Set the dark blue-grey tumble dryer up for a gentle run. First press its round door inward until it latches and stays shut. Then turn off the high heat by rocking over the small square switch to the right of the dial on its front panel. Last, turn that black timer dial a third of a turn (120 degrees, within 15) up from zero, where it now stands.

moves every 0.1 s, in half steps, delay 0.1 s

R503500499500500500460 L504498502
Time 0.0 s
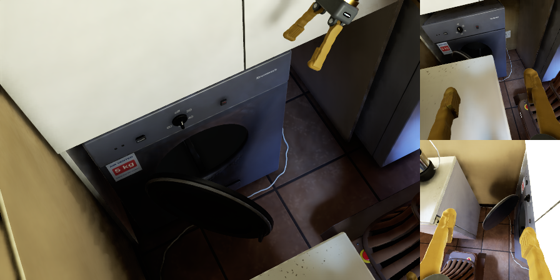C562 R529703402443568454466531589099e611631381 L563746293464545582590493544100e641670237

R493510495491508496460
R479530482475520491460
R460556467454536485460
R443580456438552477460
R435594448427564473463
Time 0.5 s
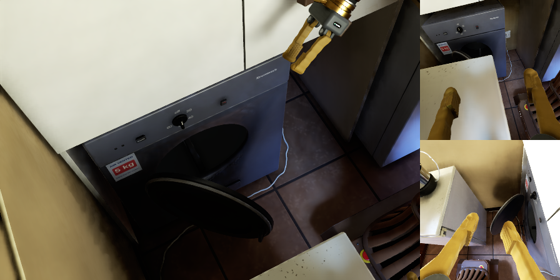C562 R522711397440562450485552584025e602632383 L563746293464545582590493544100e641670237

R434600447421570470500
R436602446421574472500
R438600447421578472500
R440598448422580473500
R442596449424580474500
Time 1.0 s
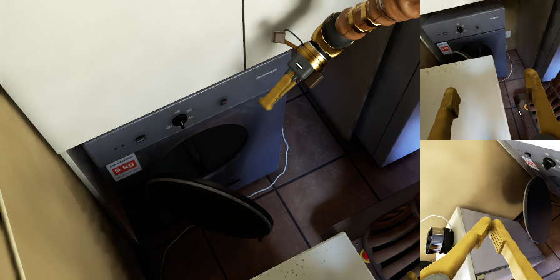C562 R506735384424548457538588529000e581641385 L563746293464545582590493544100e641670237

R445594450425582476500
R450592450426584479500
R453590451427586482500
R456590455427588483500
R459590458428588486500
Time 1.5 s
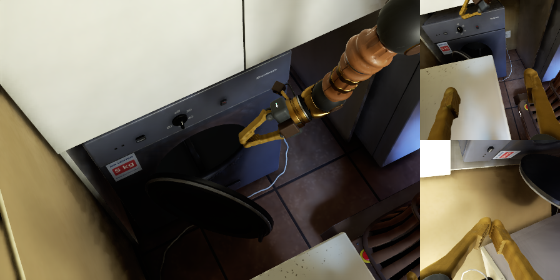C562 R495752374412543481547579462000e567656377 L563746293464545582590493544100e641670237

R464590458429590489500
R464588458430590489500
R464588456430590489500e461598464
R463588454430590489500e458602475
R462588451430588489500
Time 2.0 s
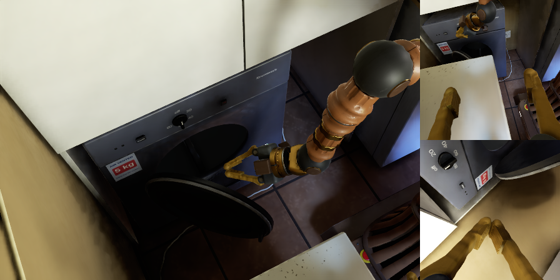C562 R486772365415550517506542409000e560672369 L563746293464545582590493544100e641670237

R462586451431588488500
R466582453434586482500
R473572462442576479500
R483554473452562479500
R492534488470540485500
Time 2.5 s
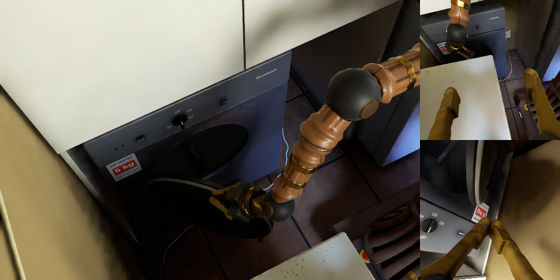C562 R478789355439571535452502412000e552691371 L563746293464545582590493544100e641670237

R499516497484520491500
hold
hold
hold
hold
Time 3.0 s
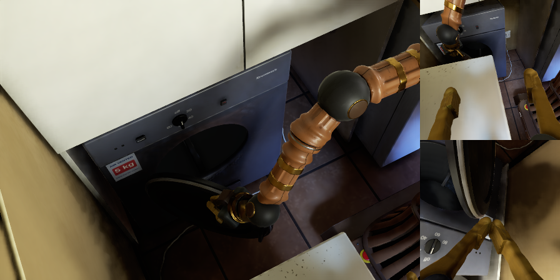C562 R478791355445576535444498417000e550694373 L563746293464545582590493544100e641670237

hold
hold
R506494501
hold
hold
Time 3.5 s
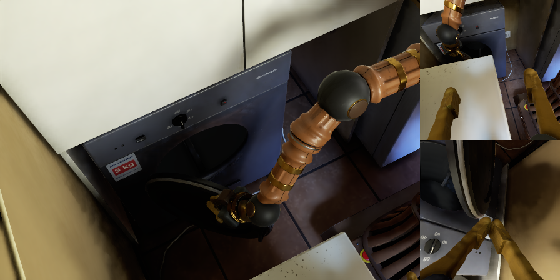C562 R478791355445576535445498417000e550694373 L563746293464545582590493544100e641670237

hold
R506502502
R506522502
R506550502498498499500
R507582503498496495500
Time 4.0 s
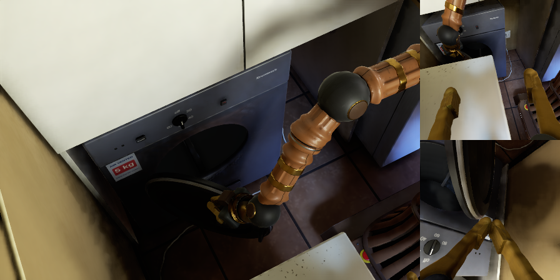C562 R478796355445576535445498417000e550697373 L563746293464545582590493544100e641670237

R511604505496494489500
R516610513495492487500
R521602522495492487500
R526580535495492491500
R532558547
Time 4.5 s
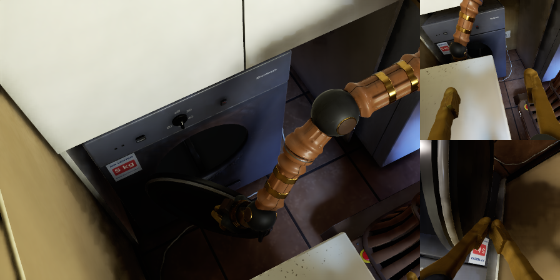C562 R480816358450581531448501414000e548714375 L563746293464545582590493544100e641670237

R536534563
R539516580498502499500
R546506601500508500500
R549500613503516503500
R547498623505526504500
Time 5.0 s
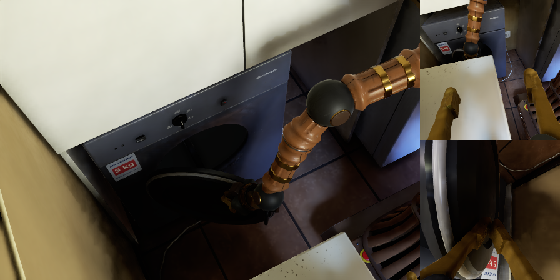C562 R487821375451581532446500416000e546709380 L563746293464545582590493544100e641670237

R541496627506532507500e490506528
R532496632506534507500e490510533
R526496631506532507500
R515496626506528507500
R504498617505522504500
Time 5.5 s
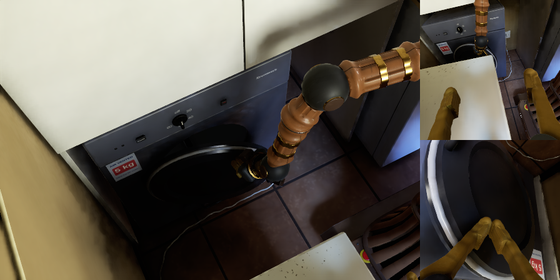C562 R493821402456578545428500430000e544706388 L563746293464545582590493544100e641670237

R498498595
R494496574502506501500
R495496552
R495496537
R497496527
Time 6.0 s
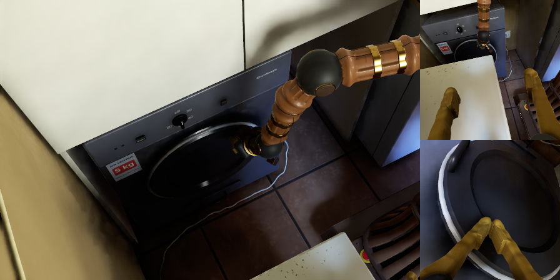C562 R491821417459577548424501435000e542707396 L563746293464545582590493544100e641670237

R500496520
R501496513
hold
hold
R507476499505502504500
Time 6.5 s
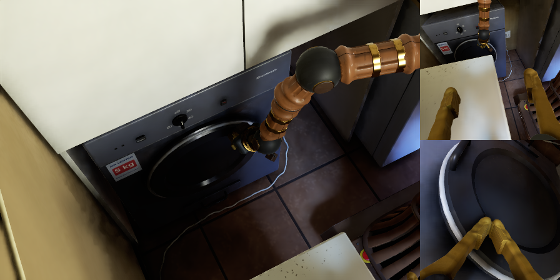C562 R491821418459577548425500434000e542706397 L563746293464545582590493544100e641670237

R510454487508504506500
R511420479517506512500
R510398472521510516500
R506390481528514521500
R502388490531516524500
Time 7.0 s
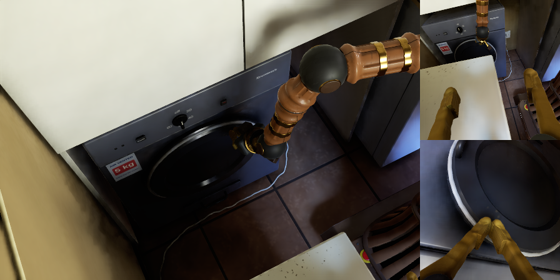C562 R492804414455566560420501439000e544696390 L563746293464545582590493544100e641670237

R500394500533516525500e517486446
R494398508534516523500e516492453
R491412520529514519500
R486424531523512517500
R483448539
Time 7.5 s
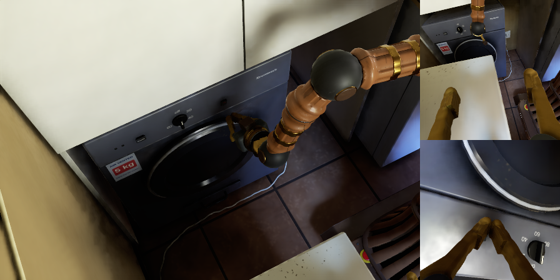C562 R489785417454545576415500448000e547690382 L563746293464545582590493544100e641670237

R483470539
R488486534
R491494525502500501500
R494496519
R495498515
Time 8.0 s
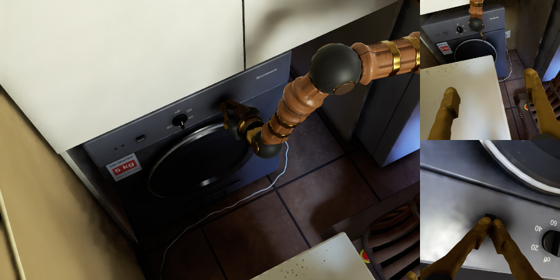C562 R487782423454543578414500449000e547689385 L563746293464545582590493544100e641670237

hold
R500502509
hold
R502502505
hold
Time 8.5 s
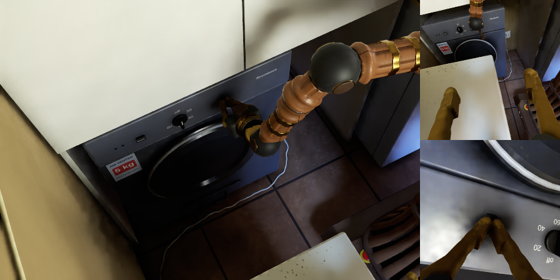C562 R486782424454542578414500449000e546689385 L563746293464545582590493544100e641670237

hold
R502502486
R498502464502500501500
R478498434505498504500
R453494417508498506529
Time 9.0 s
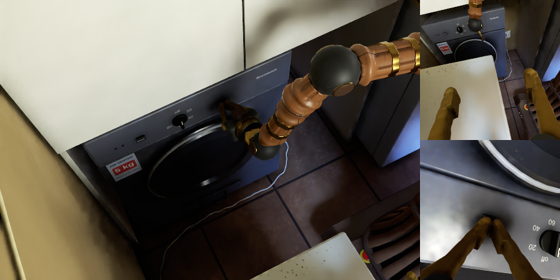C562 R484782417453540578414500448000e547691383 L563746293464545582590493544100e641670237

R428494414510498507500
R416494422510498507500
R414494443510498507500
R418492462510498507500
R433492493
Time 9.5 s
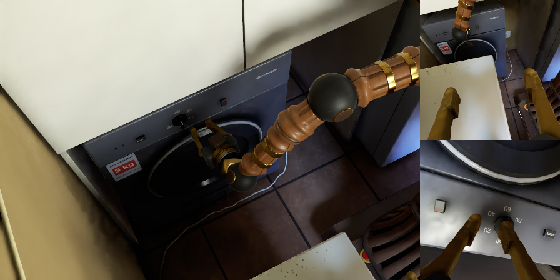C562 R467782403451533581414501448029e547709379 L563746293464545582590493544100e641670237

R454492520505498504500
R474490535
R489492535
R498492525
hold
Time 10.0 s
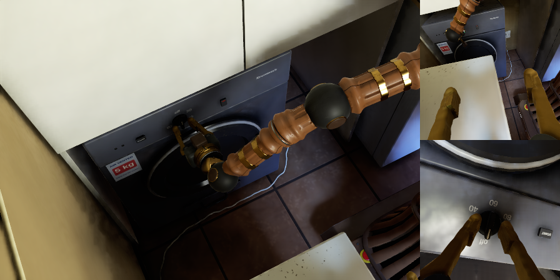C562 R458781407451531581414500448029e546718382 L563746293464545582590493544100e641670237

R509492508500498500500
hold
hold
hold
hold
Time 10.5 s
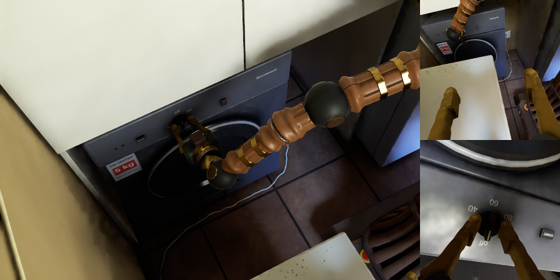C562 R458781408450531581415501448029e546717383 L563746293464545582590493544100e641670237

hold
R514494504
hold
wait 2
R512494503500500500471
hold
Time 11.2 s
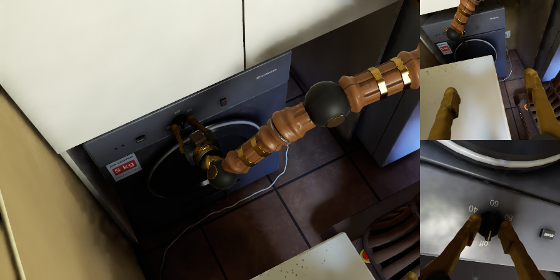C562 R458781408450531581415501448023e546717383 L563746293464545582590493544100e641670237

hold
hold
hold
hold
R515494505498500504500
R515494505494500513500
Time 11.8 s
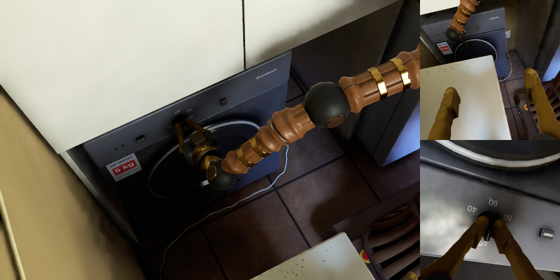C562 R458781408450531581415500448008e546718383 L563746293464545582590493544100e641670237

R514494504487502525500
R514496504476504544500
R512496503466506559500
R512496503457508573500
R512496503452510580500e508526486
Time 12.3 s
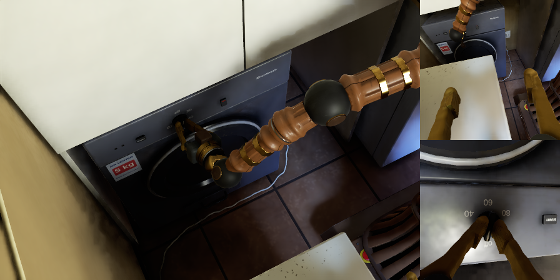C562 R458781408441526577422457455008e546713382 L563746293464545582590493544100e641670237

R512496503449510583500
R512496503447508582500
R510496502445506583500
R510496502445504583500
R510496502445504583500
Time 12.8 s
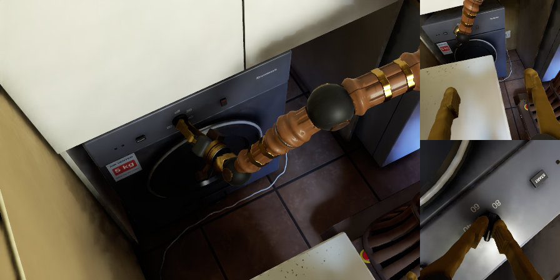C562 R458781408432517571458411481008e547713378 L563746293464545582590493544100e641670237

R510496502445502583500
R510496502445500583500
R512496503445498581500
R512496503448496574500
R512496503457496564500e512568507
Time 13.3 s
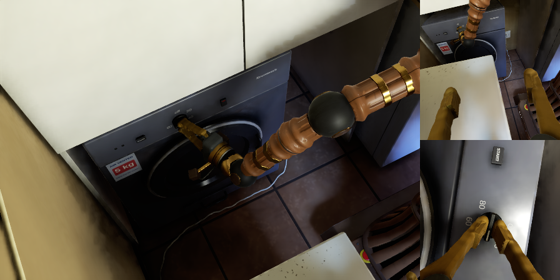C562 R458781407426501567515403518008e548720378 L563746293464545582590493544100e641670237

R512496503466496548500e509562508
R512496503478498532500e509554508
R512496503487498516500
hold
hold
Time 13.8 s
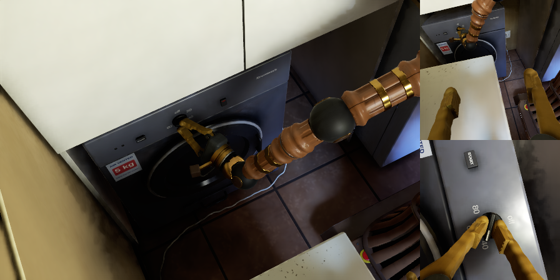C562 R458781407426494567537413533008e549725377 L563746293464545582590493544100e641670237

hold
R512496503497500501533
R515498500497500501540
R523498492497500501540
R531498479500498500540
R553496462500498500540
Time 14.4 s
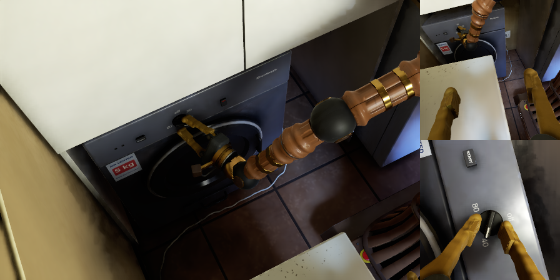C562 R460781406426494567537413533059e550723376 L563746293464545582590493544100e641670237

R577494448500500500540
R594492438
R598494436
R587494444
R571494457
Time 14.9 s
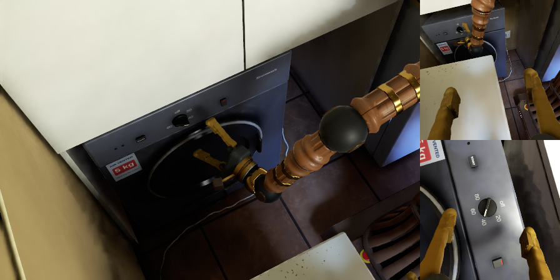C562 R475780395425494566537413534099e554715364 L563746293464545582590493544100e641670237

R546496474
Re512520488
hold
R504498500500500500500
hold
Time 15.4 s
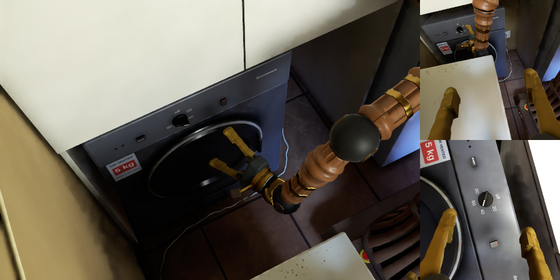C562 R482780390426494567537413533099e557713360 L563746293464545582590493544100e641670237

hold
hold
hold
hold
hold
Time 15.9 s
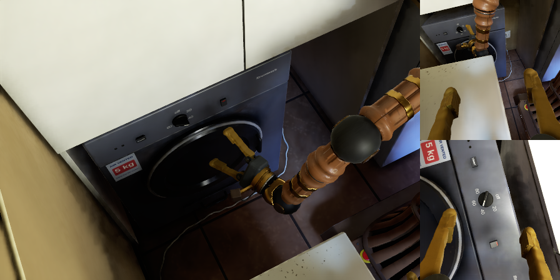C562 R482780390425494566537413533099e557713360 L563746293464545582590493544100e641670237

hold
hold
hold
hold
hold
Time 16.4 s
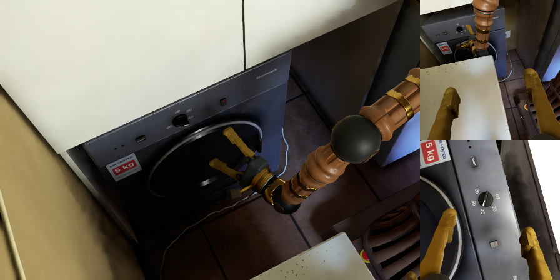C562 R482780390425494566537413533099e557713360 L563746293464545582590493544100e641670237

done
